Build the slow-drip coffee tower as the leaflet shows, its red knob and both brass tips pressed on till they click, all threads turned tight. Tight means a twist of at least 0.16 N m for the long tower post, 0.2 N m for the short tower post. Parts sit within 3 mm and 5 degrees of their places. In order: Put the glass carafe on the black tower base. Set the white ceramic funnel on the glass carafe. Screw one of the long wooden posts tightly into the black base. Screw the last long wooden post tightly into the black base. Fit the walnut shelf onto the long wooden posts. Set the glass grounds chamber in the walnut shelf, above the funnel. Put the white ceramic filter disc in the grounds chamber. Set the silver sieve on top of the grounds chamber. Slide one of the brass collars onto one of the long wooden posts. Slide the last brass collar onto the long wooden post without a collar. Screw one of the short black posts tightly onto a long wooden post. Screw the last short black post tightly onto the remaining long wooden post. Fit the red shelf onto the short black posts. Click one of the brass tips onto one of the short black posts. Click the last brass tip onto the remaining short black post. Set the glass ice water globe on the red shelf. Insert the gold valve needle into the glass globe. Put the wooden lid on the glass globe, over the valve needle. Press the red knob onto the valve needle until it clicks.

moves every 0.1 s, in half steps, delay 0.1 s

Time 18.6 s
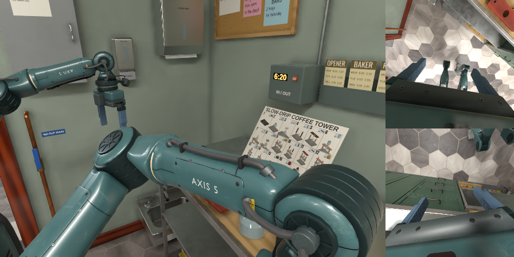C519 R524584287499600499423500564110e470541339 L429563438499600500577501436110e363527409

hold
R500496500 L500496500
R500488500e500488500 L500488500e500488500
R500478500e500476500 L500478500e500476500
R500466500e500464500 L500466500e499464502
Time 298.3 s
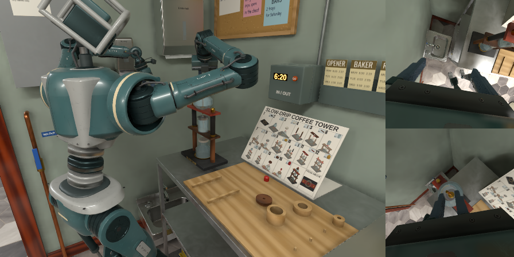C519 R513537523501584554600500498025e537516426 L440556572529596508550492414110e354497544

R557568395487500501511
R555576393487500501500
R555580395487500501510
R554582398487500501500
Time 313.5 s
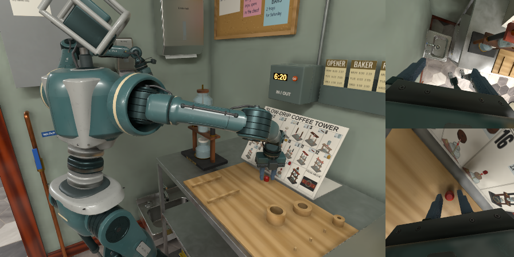C519 R576635468500598521600500498036e539548400 L440556572529596508550492414110e354497544

hold
hold
R499500502500500500474
hold
hold
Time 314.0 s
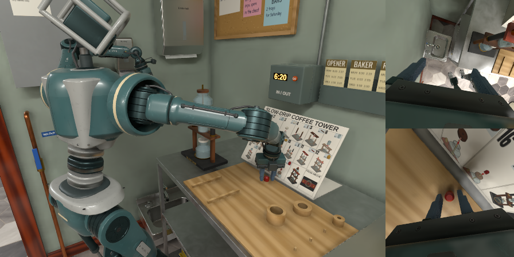C519 R576636468500598521600500498036e539549400 L440556572529596508550492414110e354497544

hold
hold
hold
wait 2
R498474501
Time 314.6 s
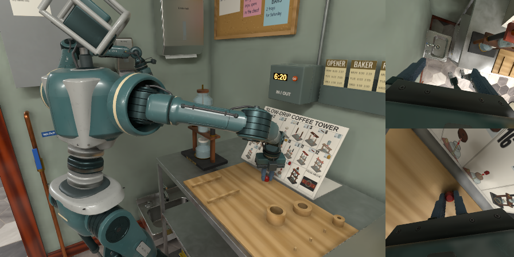C519 R576636468500598521600500498020e539549400 L440556572529596508550492414110e354497544

R492446506
R478416519
R463396531
R453386543
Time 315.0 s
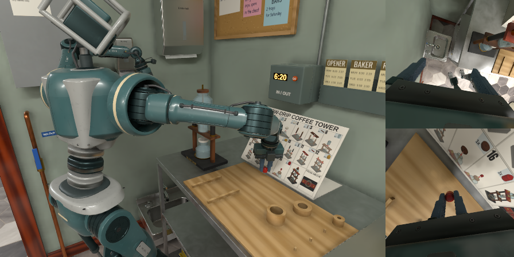C519 R573623471501598521600500498020e539545397 L441556572529596508550492414110e354497544

R448388548
R443392551
R441392553e506468522
R440392554e505466535
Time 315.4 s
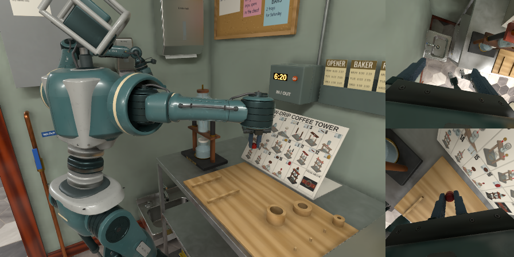C519 R562599481501598521600500498020e540539397 L441556572529596508550492414110e354497544

R438394556e504466538
R437398558e504468549
R437398558e501462558
R435400559e498460564
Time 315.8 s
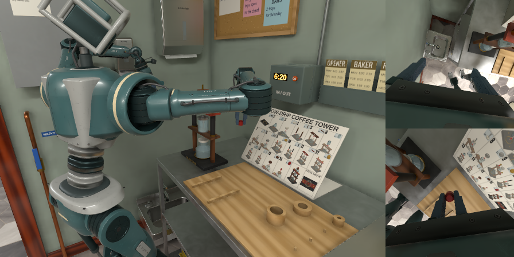C519 R548577493501598521600500498020e541532406 L441556572529596508550492414110e354497544

R434400561e493456566
R432402561e487452571
R432402563502500501500
R429404564
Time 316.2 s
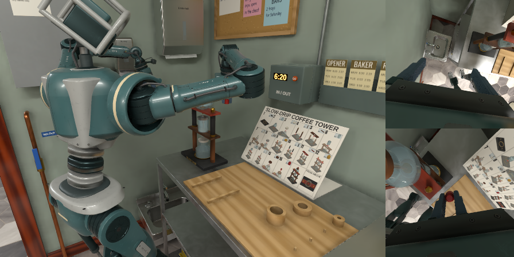C519 R534556506500598521600500498020e540522420 L441556572529596508550492414110e354497544

R429408564
R429414566
R429422566
R437446558
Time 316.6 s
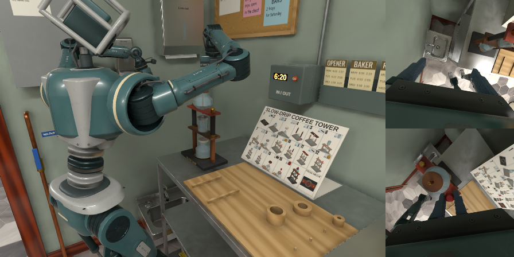C519 R519536520500598521600500498020e533512438 L441556572529596508550492414110e354497544

R451476545
R472508526
R489530511
R499532502
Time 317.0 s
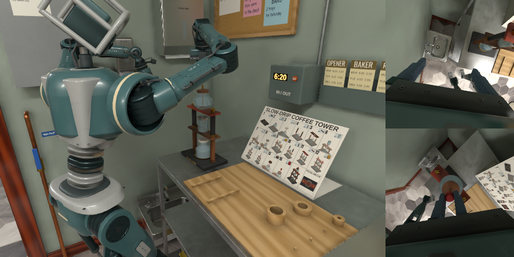C519 R511532528500598521600500498020e525507448 L440556572529596508550492414110e354497544

R502520501
R500510500
hold
hold
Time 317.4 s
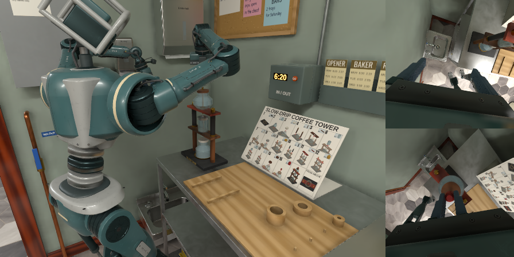C519 R510537528500598522600500498020e527509448 L440556572529596508550492414110e354497544

hold
R500502500
R500508500
R500512500
R502512499
R502510499
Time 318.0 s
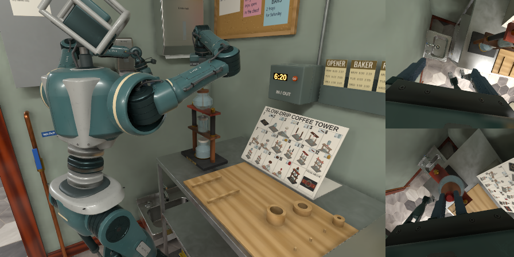C519 R510538528500598522600500498020e527510448 L440556572529596508550492414110e354497544

R500510500
R498512499
R500512500
R500512500
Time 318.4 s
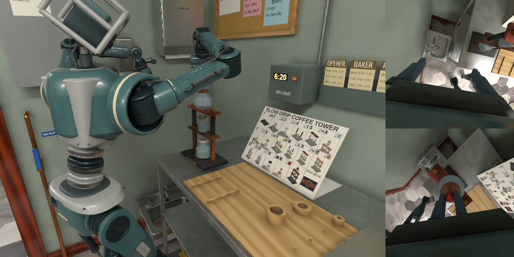C519 R510540528500598522600500498020e528511447 L440556572529596508550492414110e354497544

R500510500
R500510500
R500514500
R500520500
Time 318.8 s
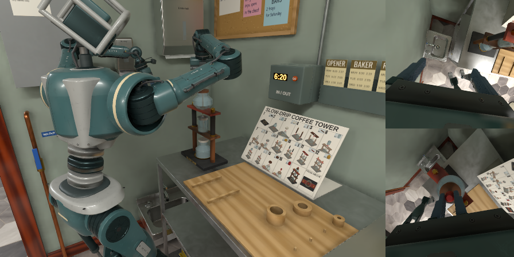C519 R510542528500598522600500498020e528512447 L440556572529596508550492414110e354497544

R502524501
R501528502
R501532502
R502536501
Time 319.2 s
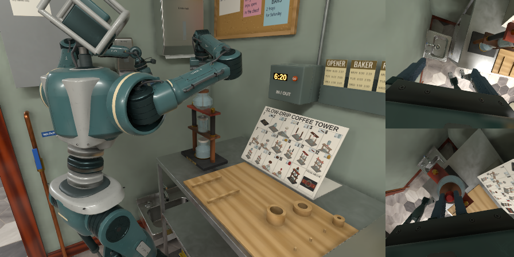C519 R510542528501597523600500498020e529512447 L440556572529595508550492414110e354497544

R502542501
R503502503498500501500
R503500503496500501500 L503502503
hold
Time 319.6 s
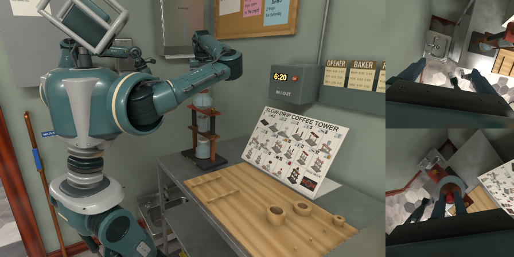C519 R510543528501597524600500498020e529512446 L440556572529595508550492414110e354497544

hold
hold
hold
R501500498498500501513
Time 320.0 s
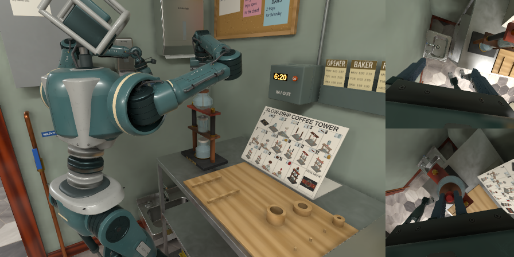C519 R510543528501597523600500498020e528512447 L440556572529596508550492414110e354497544

hold
hold
hold
R500490500
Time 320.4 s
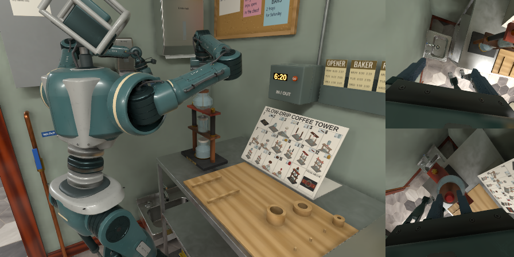C519 R511543528500598522600501498033e528512447 L441556572529596508550492414110e354497544

R500466500
R502446494
R509436482500500500503
R524438457500500500519
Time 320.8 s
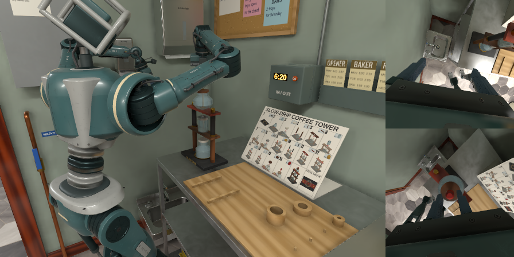C519 R511537528500598522600501498033e527509448 L441556572529596508550492414110e354497544

R543448424
R556464399500500500515
R562484392e535498398
R554504405e528502402
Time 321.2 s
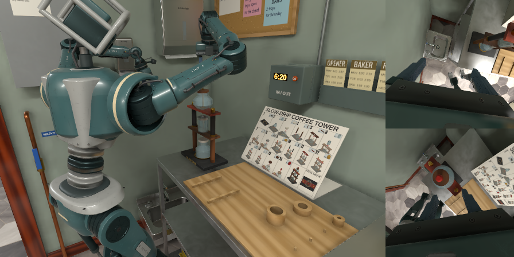C519 R517526516500598522600500498057e531507436 L440556572529596508550492414110e354497544

R536520433e519510428
R521528460e513518458
R508524484
R503514497
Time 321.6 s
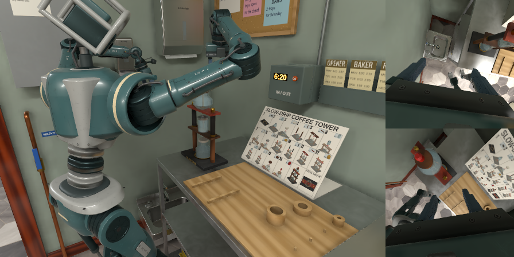C519 R527528498500598522600500498060e536509420 L440556572529596508550492414110e354497544

R500506500
R500502500
hold
hold
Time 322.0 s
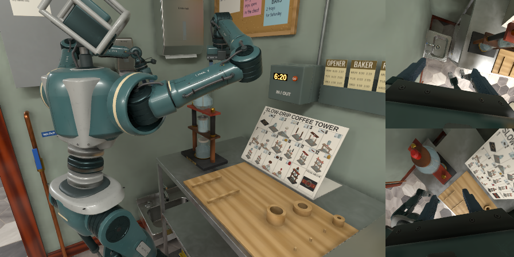C519 R527530497500598522600500498060e536510419 L440556572529596508550492414110e354497544

hold
hold
hold
hold
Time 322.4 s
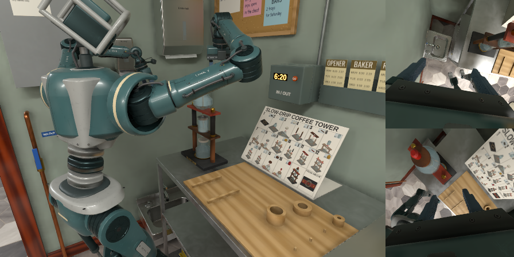C519 R527530497500598522600501498060e536510419 L441556572529596508550492414110e354497544

hold
hold
hold
hold
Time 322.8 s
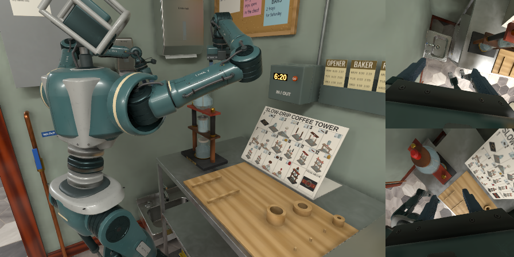C519 R527530497500598522600501498060e536510419 L441556572529596508550492414110e354497544

done
